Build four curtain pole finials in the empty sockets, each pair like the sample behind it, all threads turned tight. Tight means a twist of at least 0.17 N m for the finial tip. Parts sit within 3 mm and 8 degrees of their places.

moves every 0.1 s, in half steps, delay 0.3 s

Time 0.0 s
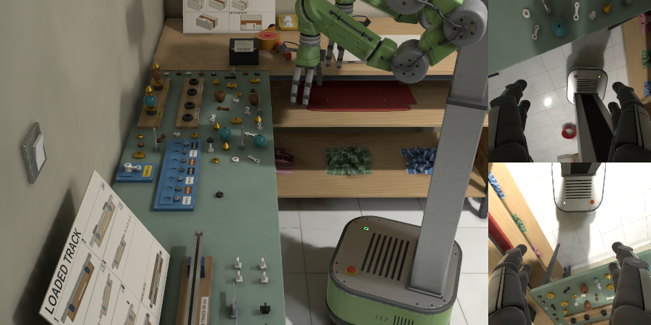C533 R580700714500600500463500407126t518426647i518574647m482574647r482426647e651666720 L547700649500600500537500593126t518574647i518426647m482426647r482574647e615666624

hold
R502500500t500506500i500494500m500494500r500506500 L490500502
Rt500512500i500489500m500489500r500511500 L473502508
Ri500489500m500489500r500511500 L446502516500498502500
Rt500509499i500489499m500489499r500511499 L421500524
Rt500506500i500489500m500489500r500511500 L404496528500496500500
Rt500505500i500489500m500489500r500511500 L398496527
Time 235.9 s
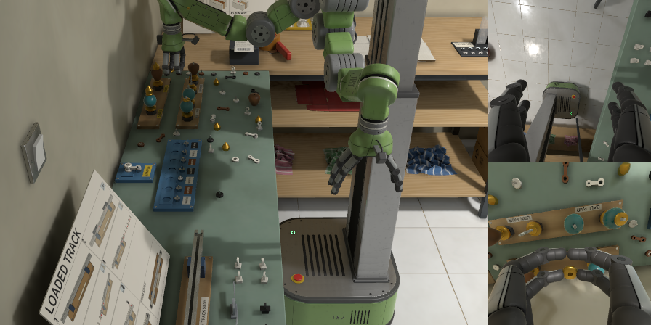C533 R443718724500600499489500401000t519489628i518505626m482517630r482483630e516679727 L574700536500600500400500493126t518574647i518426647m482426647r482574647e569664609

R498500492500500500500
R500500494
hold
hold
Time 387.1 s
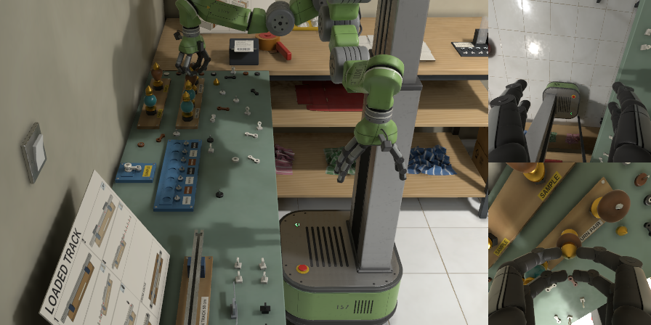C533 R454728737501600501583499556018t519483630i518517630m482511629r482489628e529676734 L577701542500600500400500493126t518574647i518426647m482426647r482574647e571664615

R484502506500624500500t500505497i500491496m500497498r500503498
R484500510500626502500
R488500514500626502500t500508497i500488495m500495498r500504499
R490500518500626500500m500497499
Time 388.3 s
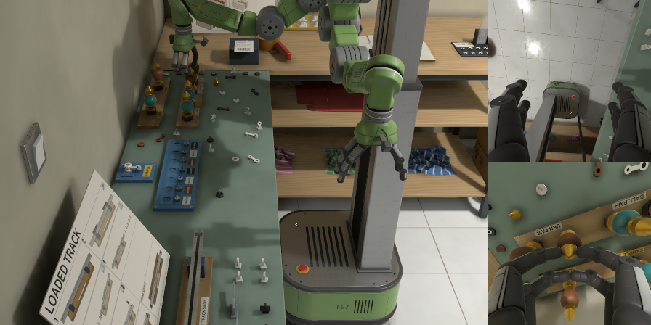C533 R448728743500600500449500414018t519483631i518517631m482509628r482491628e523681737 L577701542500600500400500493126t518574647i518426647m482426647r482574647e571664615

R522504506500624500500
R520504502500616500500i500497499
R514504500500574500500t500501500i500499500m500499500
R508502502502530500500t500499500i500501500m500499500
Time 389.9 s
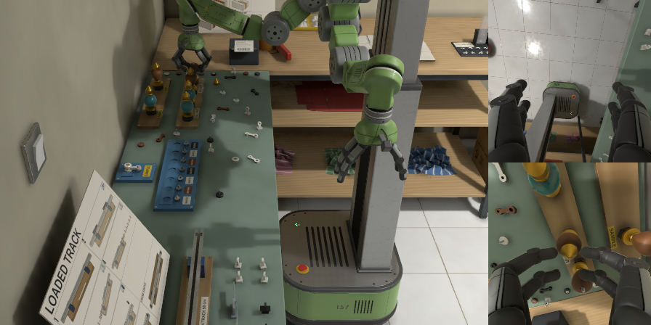C533 R453728745499600501405499530030t519477631i518523631m482522631r482478630e527685737 L577701542500600500400500493126t518574647i518426647m482426647r482574647e571664615

R484498498500382500500
R484498494500376500500
R486498492500376500500
R488498490500374502500
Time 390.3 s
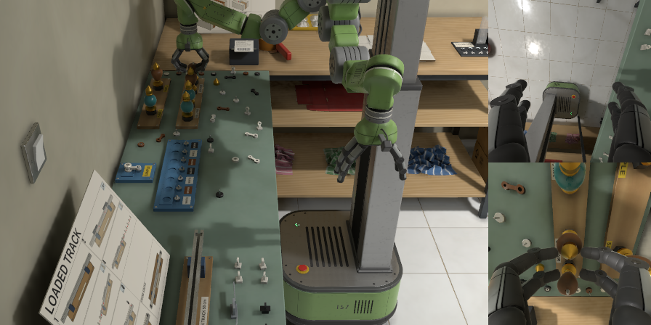C533 R450729745500600500403500474029t519477631i518523631m482522631r482478630e525683737 L577700542500600500400500493126t518574647i518426647m482426647r482574647e571664615

R490498484498374502500
R494500482500376500500
R500498482500376500500
R504498484500376500500
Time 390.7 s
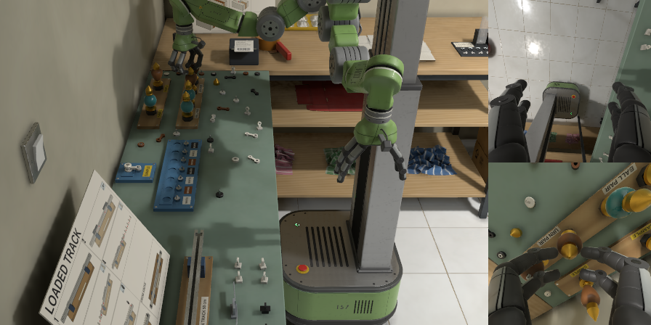C533 R447729742500600499460499408029t519477631i518523631m482522631r482478630e523681737 L577701542500600500400500493126t518574647i518426647m482426647r482574647e571664615

R508500484500376500500
R512500484500376500500
R516500488500376500500
R518498492498376500500
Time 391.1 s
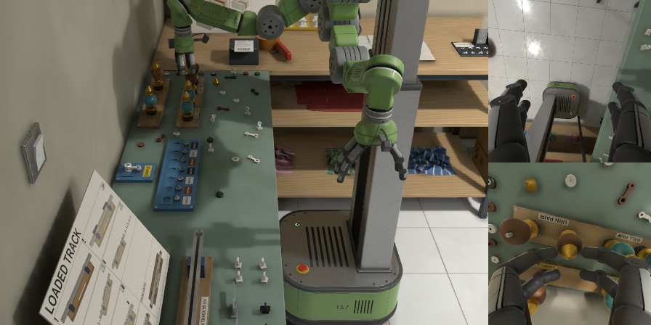C533 R447728739501600500547499412029t519477631i518523631m482522631r482478630e523679735 L577701542500600500400500493126t518574647i518426647m482426647r482574647e571664615

R518498494498376500500
R520500498500374500500
R520500502500374500500
R520500506500376500500
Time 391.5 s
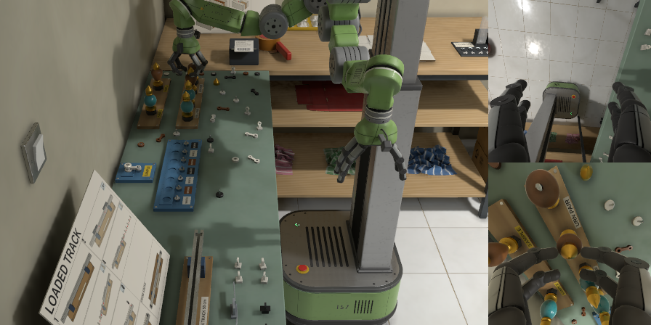C533 R451728736501600500598499481029t519477631i518523631m482522631r482478630e526678734 L577701542500600500400500493126t518574647i518426647m482426647r482574647e571664615

R518498512500376500500
R516498516500376500500
R512498518498376500500
R510500518498384500500
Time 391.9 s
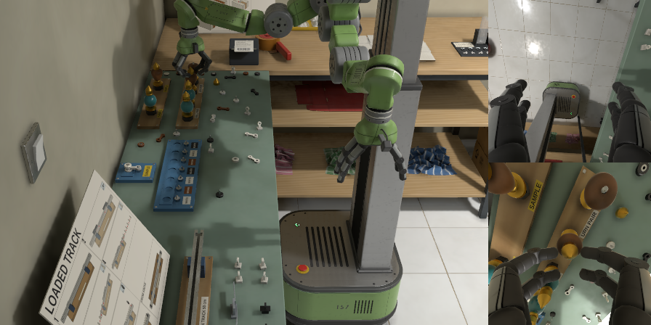C533 R454729737501600501575499566029t519477631i518523631m482522631r482478630e530677734 L577701542500600500400500493126t518574647i518426647m482426647r482574647e571664615

R506500512500426500500
R502500504500470500500
hold
hold
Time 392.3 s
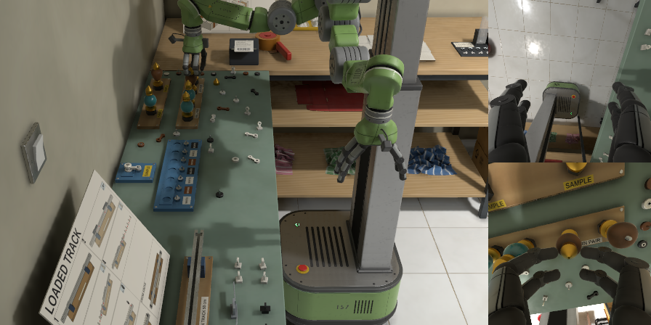C533 R456729740500600501510499600029t519477631i518523631m482522631r482478630e532675735 L577701542500600500400500493126t518574647i518426647m482426647r482574647e571664615

Rt500503500i500497500m500497500r500503500
Rt500505500i500495500m500495500r500505500
Rt500505500i500495500
Rt500504500i500495500m500495500r500505500
Ri500495500m500496500r500504500
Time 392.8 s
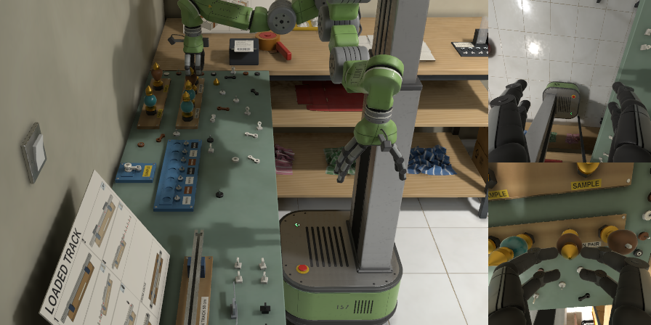C533 R456729740500600501507499600027t519479631i518522631m482521631r482479631e532674735 L577701542500600500400500493126t518574647i518426647m482426647r482574647e571664615

Rt500499499i500498499m500498499r500502499
Rt500501498i500495497m500496498r500504498
hold
R502498500500508500500t500504498i500494497m500496498r500504498
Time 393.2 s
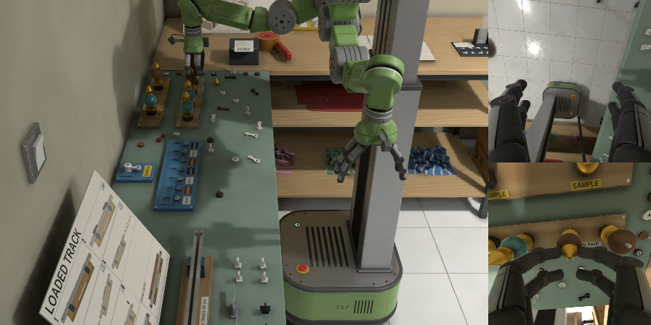C533 R456728740500600501507499600019t519482631i518518631m482515631r482485630e532674735 L577701542500600500400500493126t518574647i518426647m482426647r482574647e571664615

R500498494500550500500t500504499i500494498m500497499r500503499
R498498486500596500500
R494500484500620500500m500498500
R490500486500624500500r500501500
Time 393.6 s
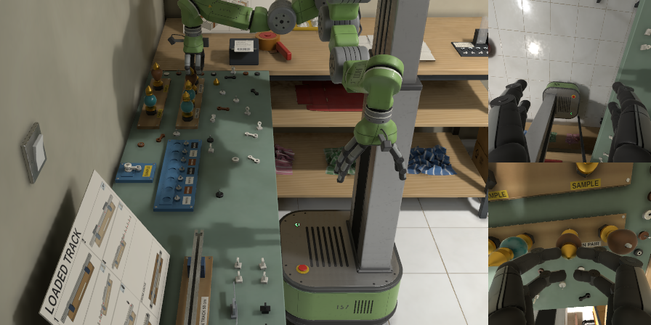C533 R456728740500600500513499599018t519482630i518517630m482512628r482488628e532675735 L577700542500600500400500493126t518574647i518426647m482426647r482574647e571664615

R486500490500624500500
R484500494500624500500
R484500498500624500500i500493497
R484500500500626500500
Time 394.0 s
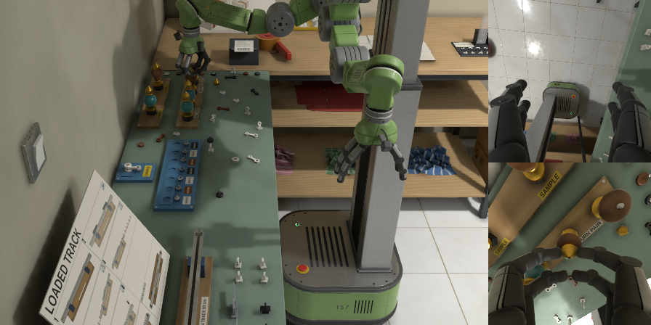C533 R454728737501600500583499556018t519483630i518517631m482510628r482490628e529677734 L577701542500600500400500493126t518574647i518426647m482426647r482574647e571664615

R484500506500626500500
R484500510500624500500
R486500514500624500500
R490500516500624500500
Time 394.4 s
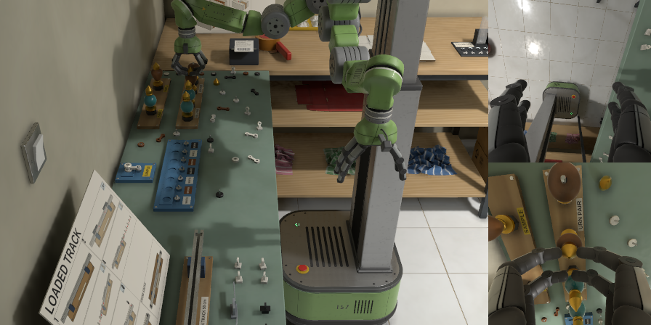C533 R450728736501600500595499470018t519483630i518517631m482510628r482490628e525678734 L577701542500600500400500493126t518574647i518426647m482426647r482574647e571664615

R494500520500624500500
R498500522500626500500
R502500522500626502500
R506500520500624502500
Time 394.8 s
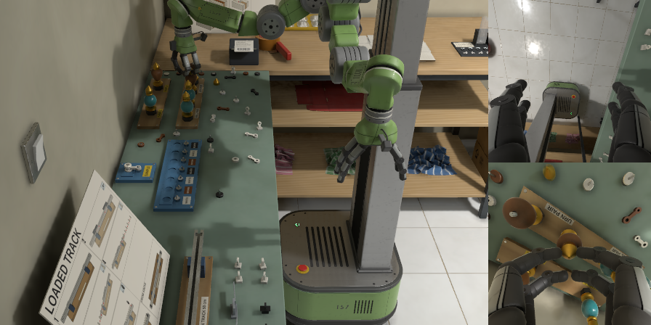C533 R447728738501600500547499412018t519483630i518517631m482510628r482490628e523679735 L577701542500600500400500493126t518574647i518426647m482426647r482574647e571664615

R512500518500624500500
R514500516500626500500
R516500514500626500500
R520500510500624500500
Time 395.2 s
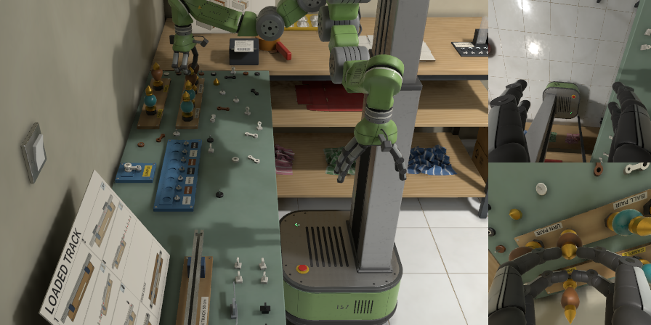C533 R448728743500600499450499413018t519483630i518517631m482510628r482490628e523682737 L577701542500600500400500493126t518574647i518426647m482426647r482574647e571664614

R522500506500624500500
R520500502500616500500t500502499i500495498
R514500500500574500500t500501500i500498499
R506500500500530500500t500499500i500501500m500501500r500499500
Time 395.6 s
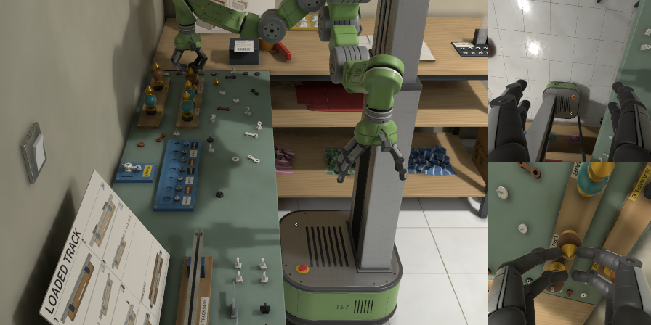C533 R451728745499600500401499486018t519483630i518517631m482510628r482490628e526684737 L577701542500600500400500493126t518574647i518426647m482426647r482574647e571664615

Rt500498500m500502500r500498500
Rt500497500i500502500m500503500r500497500
Rt500497500i500503500m500503500r500497500
Rt500495500i500507500m500508501r500492501
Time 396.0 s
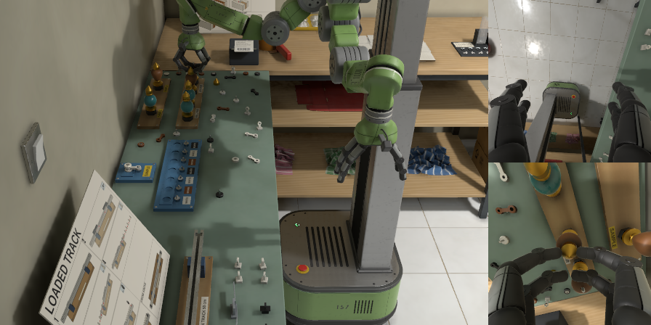C533 R453728745499600500405499531019t519482630i518517631m482510628r482490628e527685737 L577701542500600500400500493126t518574647i518426647m482426647r482574647e571664615

Rt500497500m500509502r500491502
Ri500502500m500508502r500492502
Rm500505501
Ri500499500m500503501
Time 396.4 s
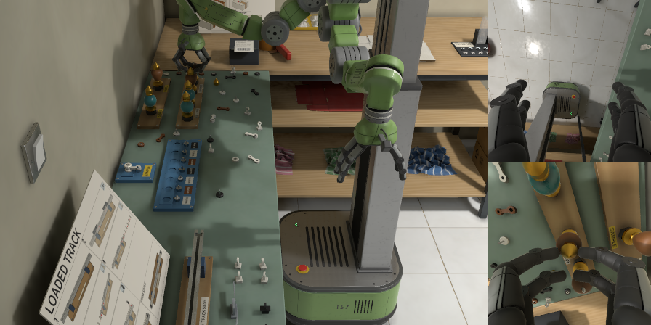C533 R453729745500600500405500530028t519478630i518522631m482515629r482484629e527685737 L577701542500600500400500493126t518574647i518426647m482426647r482574647e571664615

hold
R500498502500492500500
R494498502500452500500t500501500
R488500500500410500500r500499500
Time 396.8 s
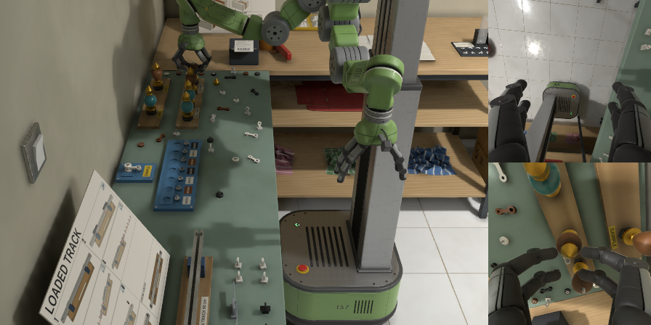C533 R453729745500600500405499530030t519477630i518523631m482522630r482479630e527685737 L577701542500600500400500493126t518574647i518426647m482426647r482574647e571664615

R484500498500386502500
R484500496500384500500
R486498494500384500500
R488498490500382500500
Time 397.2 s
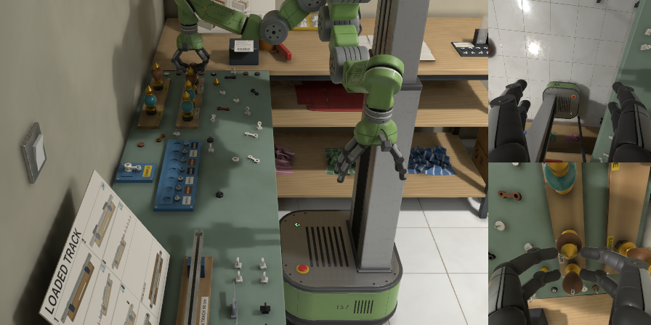C533 R451729745500600500401500487029t519478630i518523631m482522631r482478630e525684737 L577700542500600500400500493126t518574647i518426647m482426647r482574647e571664615

R492500486498382500500
R494500484500382500500
R498500484500382500500
R502498484500382500500
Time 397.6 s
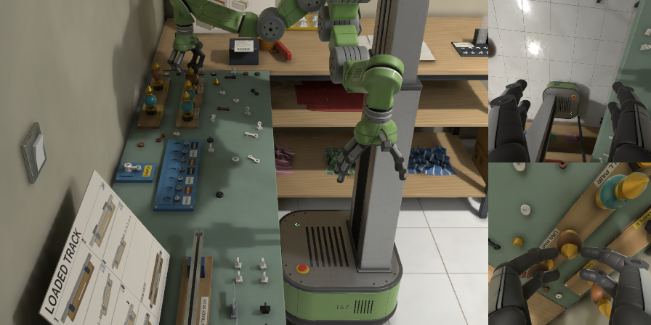C533 R448729744500600500435500424029t519478630i518523631m482522631r482478630e523682737 L577701542500600500400500493126t518574647i518426647m482426647r482574647e571664615

R506498484498382500500
R510500484498382500500
R512500486500382502500
R514500490500390502500
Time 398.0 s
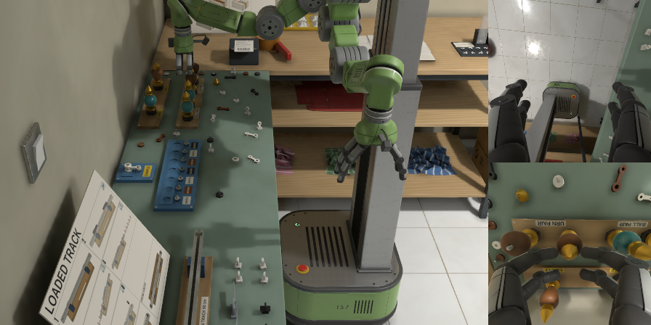C533 R447729740501600500525499403029t519478630i518523631m482522631r482478630e523679735 L577701542500600500400500493126t518574647i518426647m482426647r482574647e571664615

R510498494500430500500
R506500498500472500500
R502500502
hold
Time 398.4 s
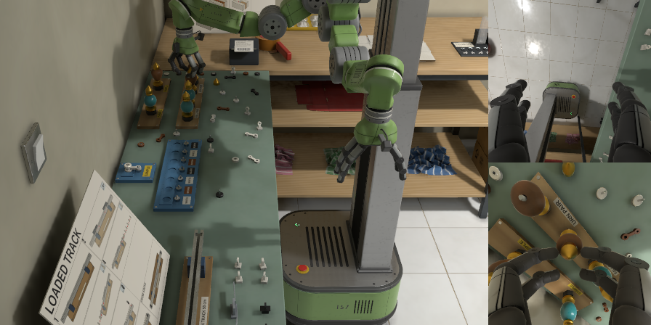C533 R449729737500600500583499444029t519478630i518523631m482522631r482478630e525679735 L577701542500600500400500493126t518574647i518426647m482426647r482574647e571664615

Rt500503500i500497500m500497500r500502500
Rt500505500i500495500m500495500r500504500
Ri500495500m500495500r500504500
Rt500503500i500495500m500495500r500504500
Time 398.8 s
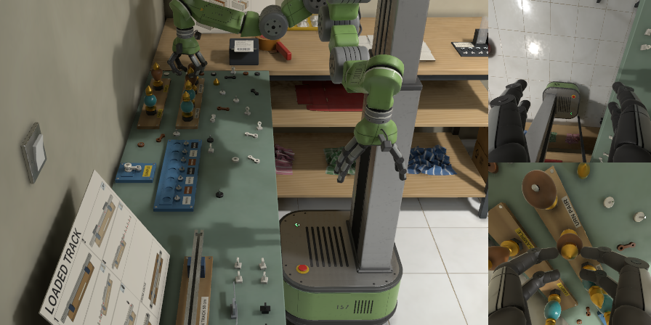C533 R449729737501600500589499455029t519478630i518523631m482522631r482478630e525679734 L577701542500600500400500493126t518574647i518426647m482426647r482574647e571664615

Rt500498500i500499500m500495500r500504500
Rm500495500r500504501
Ri500501500m500495500r500504501
Rm500495500r500505500
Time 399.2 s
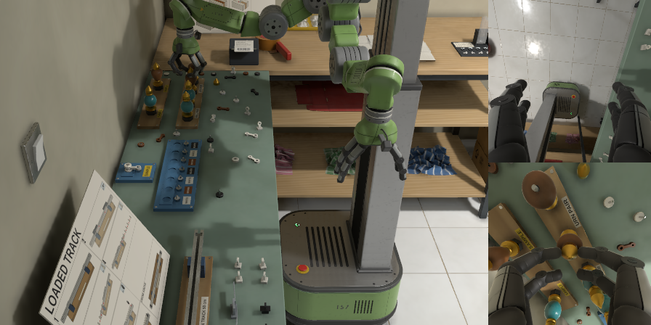C533 R449729737501600500589499455020t519482631i518518631m482517631r482482630e525679734 L577701542500600500400500493126t518574647i518426647m482426647r482574647e571664615

Rm500495500r500505500
Rm500495500r500505500
Rm500495500r500505500
Rm500495500r500505500
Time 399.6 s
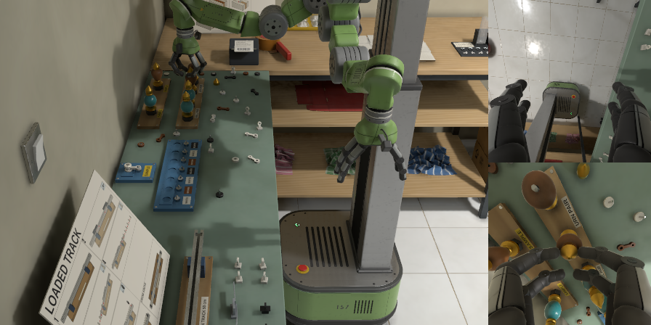C533 R449729737501600500589499455023t519480630i518519631m482511631r482487631e525679734 L577701542500600500400500493126t518574647i518426647m482426647r482574647e571664615

Rr500505500
Rt500506499i500493497m500494497r500506497
Rt500514494i500481490m500484488r500516488
Rt500520489i500473482m500475478r500525479
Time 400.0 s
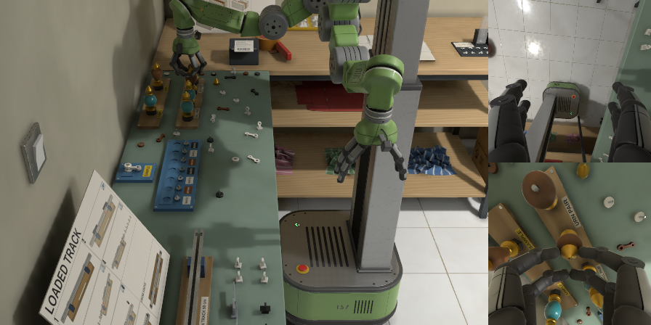C533 R449729737501600500589499455024t519480630i518519631m482506631r482492631e525679734 L577701542500600500400500493126t518574647i518426647m482426647r482574647e571664615

R502500502500506500500t500519488i500472481m500474477r500526478
R496500504500540500500t500521487i500471480m500473477r500527478
R492500508500578500500
R490500512500598500500t499520487
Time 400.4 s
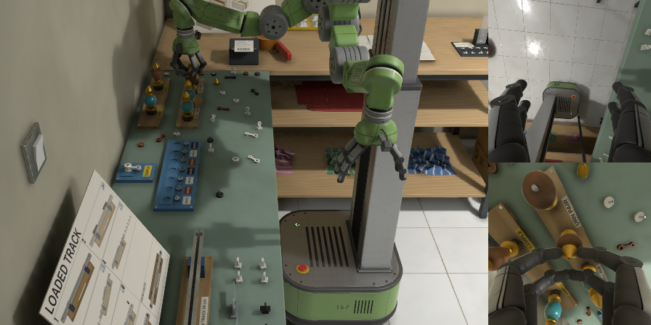C533 R449729737501600500589499454018t519483630i518517630m482505630r482493630e525679734 L577701542500600500400500493126t518574647i518426647m482426647r482574647e571664615

R492500514498602500500i500470479
R496500516498602500500
R498500516500602500500
R500500516500602500500
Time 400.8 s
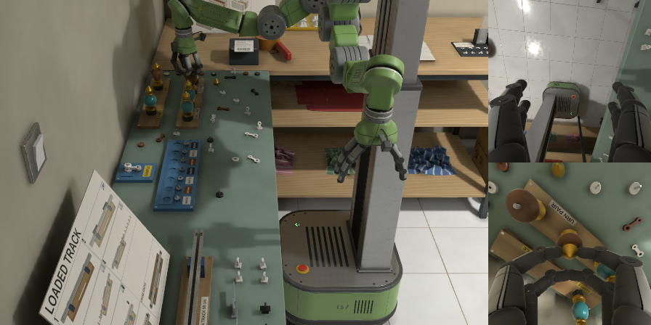C533 R448729738500600500560500420018t519484630i518518631m482504630r482494629e523679735 L577701542500600500400500493126t518574647i518426647m482426647r482574647e571664615

R504500516500602500500
R506500516500596500500
R508500514500588500500
R508500512500584502500
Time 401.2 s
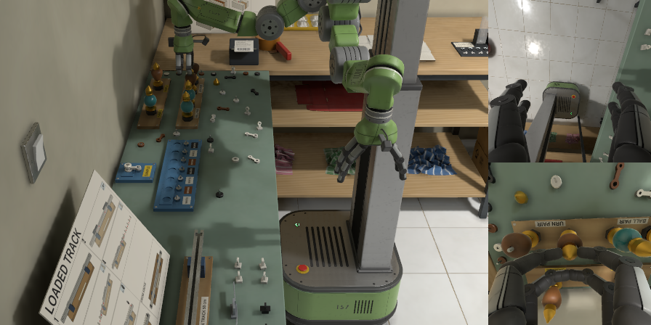C533 R447729741500600499491499400018t518484631i518518631m482504630r482494629e522680736 L577701542500600500400500493126t518574647i518426647m482426647r482574647e571664615

R510500512500582502500
R512500510500582500500
R514500508500584500500
R514500506500584500500
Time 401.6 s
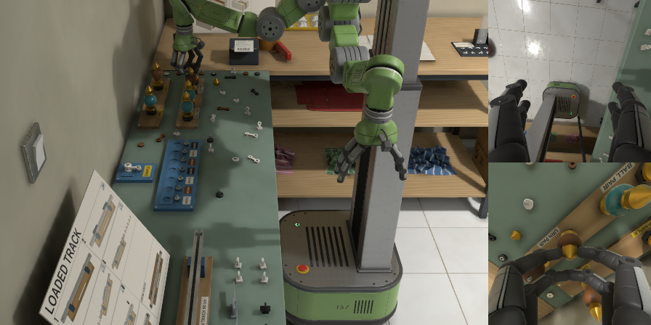C533 R448729744500600499432499427017t518484631i518517631m482504630r482494629e523682737 L577701542500600500400500493126t518574647i518426647m482426647r482574647e571664615

R514500504500584500500
R514500502500584500500
R514500502500578500500
R510500500500550500500
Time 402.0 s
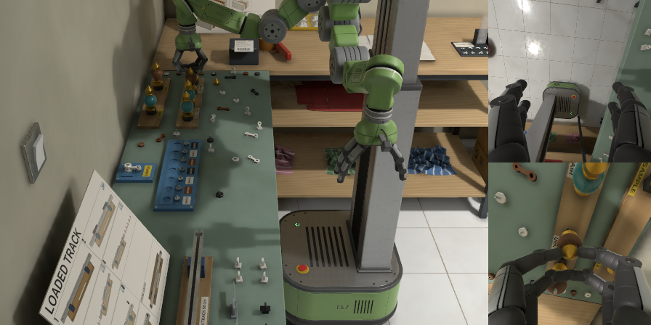C533 R451729745499600500401499485017t518484631i518517631m482504630r482494629e526684737 L577701542500600500400500493126t518574647i518426647m482426647r482574647e571664614

hold
R502500502500504500500t501520485i499471479
hold
Rt501516490i499477486m500479484r500521485
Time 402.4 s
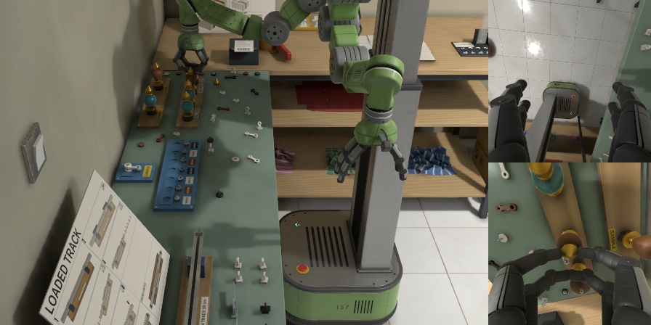C533 R453729745499600500404499529017t517484631i518517631m482504630r482494629e527686737 L577701542500600500400500493126t518574647i518426647m482426647r482574647e571664615

Rt500506497i500491496m500492496r500508496
Rt499499500i500500501m500500501r500500501
Rt499498500i500501500m500501500r500499500
Rt500498500i500502500m500501499r500499499
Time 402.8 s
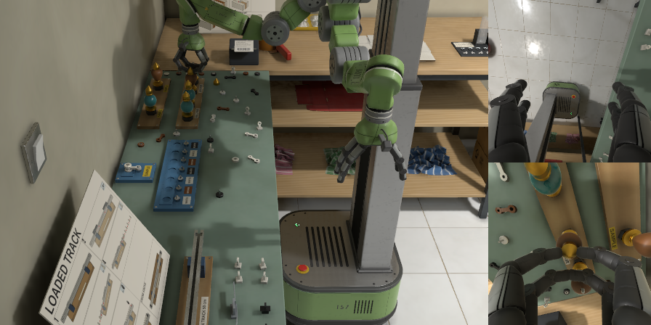C533 R453729745499600500404499529017t519484631i518517631m482504630r482494630e527685737 L577701542500600500400500493126t518574647i518426647m482426647r482574647e571664615

Rt500498500i500503500m500502499r500498499
Rt500495500i500506500m500506500r500494500
Rt500490500i500512500m500517500r500485500
Rt500490500i500510499m500517500r500485500
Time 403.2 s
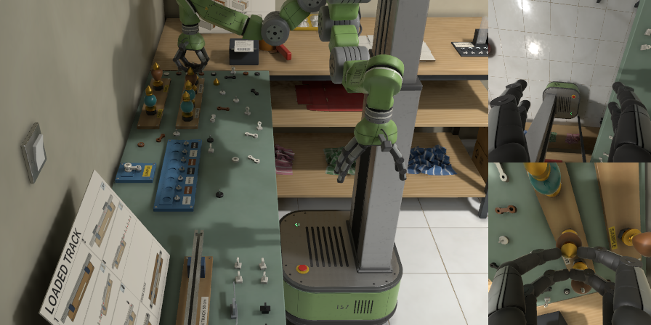C533 R453729745499600500404499529021t518482631i518518631m482506631r482492630e527686737 L577701542500600500400500493126t518574647i518426647m482426647r482574647e571664615

Rt501496500i500505499r500488500
Rt501501499i500499499m500507500
Ri500496500
hold
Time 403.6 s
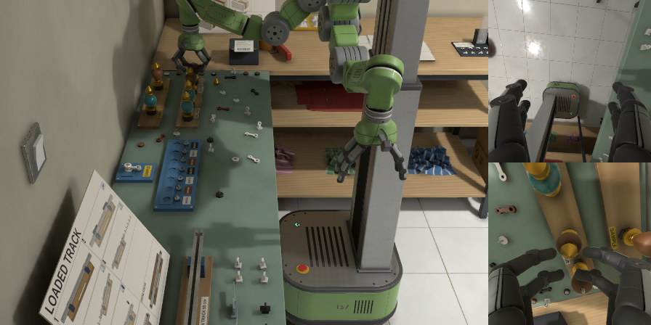C533 R453729745499600500404499529040t518472631i518528631m482521631r482479630e527686737 L577701542500600500400500493126t518574647i518426647m482426647r482574647e571664615

Rt500501500
hold
Rt500503500i500498500m500497500r500503500
Rt500505500i500495500m500495500r500505500
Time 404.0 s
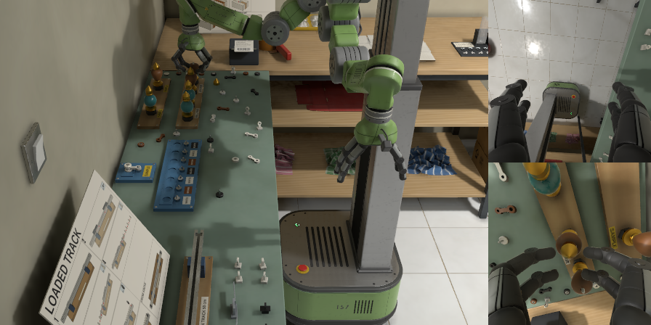C533 R453729745499600500404499529035t519474630i518525630m482525631r482475630e527686737 L577701542500600500400500493126t518574647i518426647m482426647r482574647e571664615

hold
Rt500503500i500495500m500495500r500505500
Rt500502500i500495500m500495500r500505500
Rt500502500i500495500m500495500r500505500
Rt500503500i500495500m500495500r500505500
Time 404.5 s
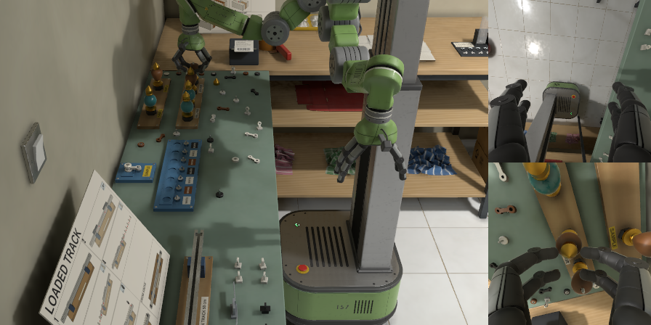C533 R453729745499600500404499529027t519479630i518521630m482521631r482479630e527686737 L577701542500600500400500493126t518574647i518426647m482426647r482574647e571664615

Rt500504500i500501500m500495500r500505500
Rt500499500i500501500m500495500r500505500
Rm500495500r500505500
Rm500495500r500505500
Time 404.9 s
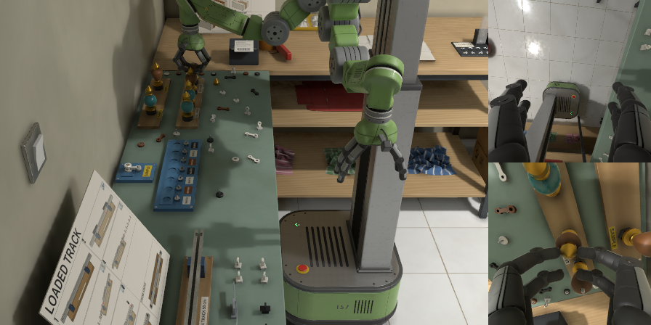C533 R453729745499600500404499529020t519481631i518517631m482515631r482485630e527685737 L577701542500600500400500493126t518574647i518426647m482426647r482574647e571664615

Rm500495500r500505500
Rm500495500r500505500
Rm500495500r500505500
Rt500510496i500488494m500490493r500510493
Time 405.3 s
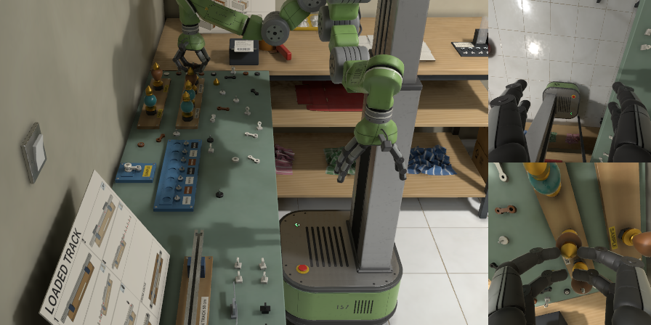C533 R453729745499600500404499529022t519480631i518518631m482510631r482490630e527686737 L577701542500600500400500493126t518574647i518426647m482426647r482574647e571664615

Rt500518491i500477486m500480484r500519485
Rt500522487i500471480m500474477r500526477
Rm500475479r500524479
R502500500500506500500i500470479r500525480
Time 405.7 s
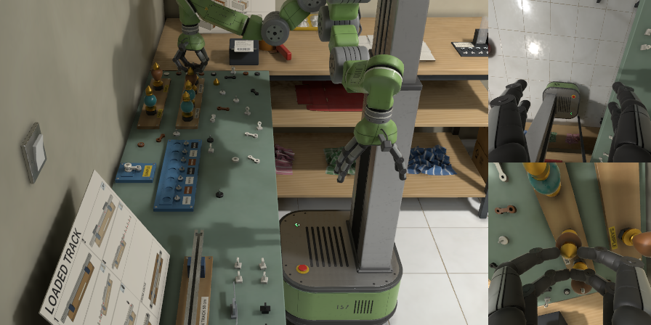C533 R453729745499600500404499529018t519483630i518516630m482506630r482494630e527686737 L577701542500600500400500493126t518574647i518426647m482426647r482574647e571664615

R506500500500530500500
R510500498500554500500
R512500496500568500500
R510500494500566500500
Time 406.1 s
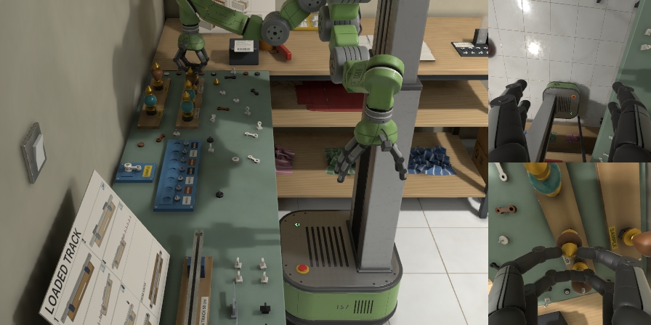C533 R453729745499600500405499532018t520483630i518517630m482505629r482495629e528686737 L577700542500600500400500493126t518574647i518426647m482426647r482574647e571664615

R508500496500544500500
hold
hold
hold
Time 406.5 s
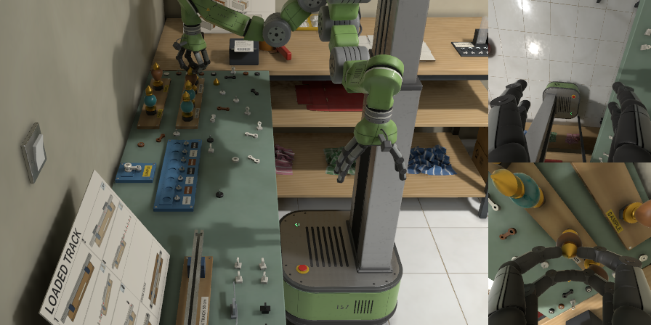C533 R455729744499600500428499569018t520483630i518517631m482505629r482495629e529687737 L577701542500600500400500493126t518574647i518426647m482426647r482574647e571664615

Rt499511494i500483491m500486491r500514491
Rt499500500i500499500m500499500r500501500
Rt500499500i500501500m500501500r500499500
Rt500498500i500502500m500501500
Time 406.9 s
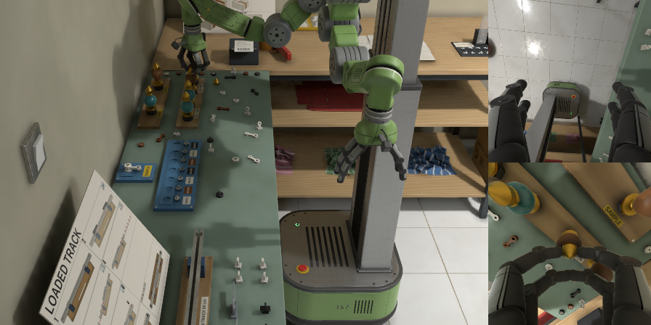C533 R455729744499600500430499571018t520483630i518517631m482505629r482495629e529687737 L577701542500600500400500493126t518574647i518426647m482426647r482574647e571664614

Rt500497500i500503500m500501499r500499499
R502502502t501496501i500503500m500502499r500498499
Rt500491501i500509500m500512500r500487500
Rt500491501m500517501r500483501
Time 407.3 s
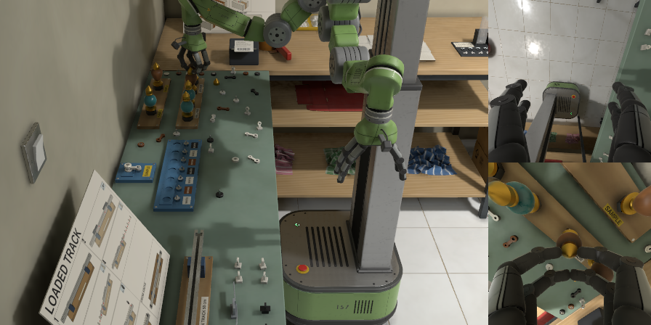C533 R455729744500600500430499572021t519482630i518519631m482507630r482493629e529687737 L577701542500600500400500493126t518574647i518426647m482426647r482574647e571664615

Rt499495500i500505499
Rt499500499i500500499r500491501
Rt499502499
Ri500499500
